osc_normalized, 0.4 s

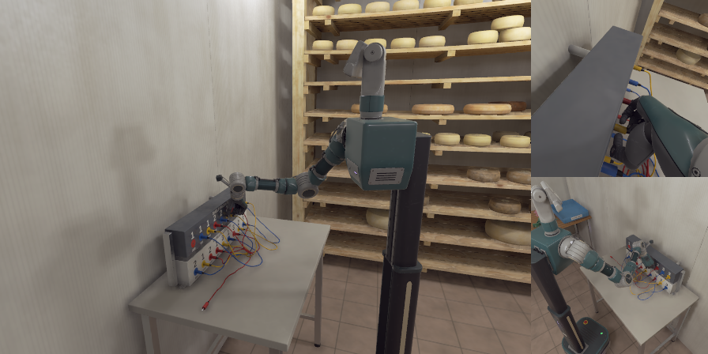R 577 -359 156, 42 6 -91, -39 -89 -23, 9, tips 16 31 106, 18 64 108, 6 44 71, -10 41 63, -22 39 57. Base. Camera 411 1027 733, -1 -96 -27, -100 1 -2

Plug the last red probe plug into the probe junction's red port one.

[-0.103, 0.039, 0.109, -0.005, -0.009, 0.027, 0.73, -0.002, -0.007, -0.006, 0.000, 0.000, 0.000, 0.000, -0.007, 0.008, 0.000, 0.000, 0.010, -0.001, 0.001, 0.006, 0.000, 0.000, 0.000]
